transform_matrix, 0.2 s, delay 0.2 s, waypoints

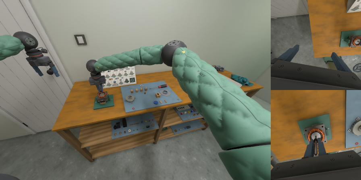R 702 340 992, 0 0 -100, 32 -95 0, 13. L 657 652 1148, 0 0 -100, 0 -100 0, 110. Camera 149 16 1461, 78 5 -63, 7 -100 1
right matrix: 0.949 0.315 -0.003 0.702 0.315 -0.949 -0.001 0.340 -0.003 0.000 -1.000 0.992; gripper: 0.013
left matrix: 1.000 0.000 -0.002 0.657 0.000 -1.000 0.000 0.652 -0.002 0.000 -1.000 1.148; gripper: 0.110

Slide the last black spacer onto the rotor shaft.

right matrix: 0.950 0.314 -0.001 0.702 0.314 -0.950 0.003 0.340 0.000 -0.003 -1.000 0.970; gripper: 0.022
left matrix: 1.000 0.000 -0.001 0.656 0.000 -1.000 0.001 0.651 -0.001 -0.001 -1.000 1.149
